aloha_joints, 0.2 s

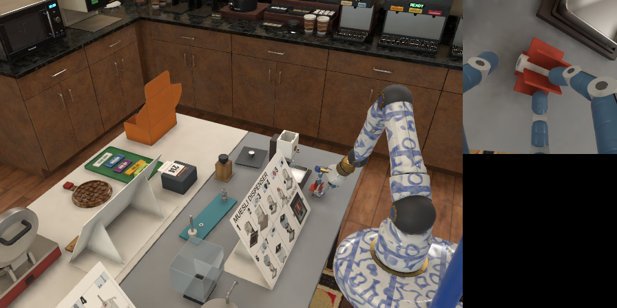R joints 65 50 6 115 115 17 -82, 380 -392 815, 48 -17 -86, -10 -99 14, 46, tips 0 -54 147, 17 9 147, -16 9 147. Torso joints 583. Base. Camera 142 911 1924, 36 -72 -59, -90 -44 -2
[1.143, 0.870, 0.107, 2.002, 2.014, 0.300, -1.435, 0.32, 0.000, -0.054, 0.147, 0.017, 0.009, 0.147, -0.016, 0.009, 0.147, 0.583, 0.000, 0.000, 0.000]

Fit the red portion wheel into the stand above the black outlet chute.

[1.141, 0.868, 0.105, 2.004, 2.017, 0.301, -1.437, 0.24, 0.000, -0.055, 0.146, 0.006, 0.004, 0.144, -0.006, 0.003, 0.144, 0.583, 0.000, 0.000, 0.000]
